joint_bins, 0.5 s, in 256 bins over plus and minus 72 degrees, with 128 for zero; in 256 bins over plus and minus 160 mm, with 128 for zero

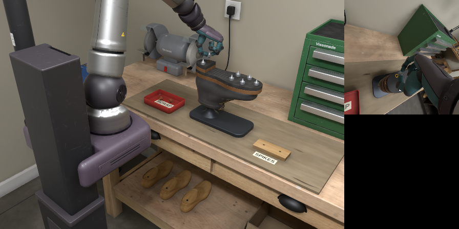R joints -15 18 -8 103 -39 40 74, 562 -2 256, 0 0 -100, 77 -64 0, 4, tips 18 33 106, 20 59 108, 6 45 63, -10 43 56, -22 42 51. Torso joints 774. Base. Camera -453 -669 727, 66 55 -51, 65 -76 1

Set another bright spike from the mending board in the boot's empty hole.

131 128 130 131 128 120 120 0 128 128 128 128 128 128 128 128 128 128 128 128 128 128 128 128 128 128 128
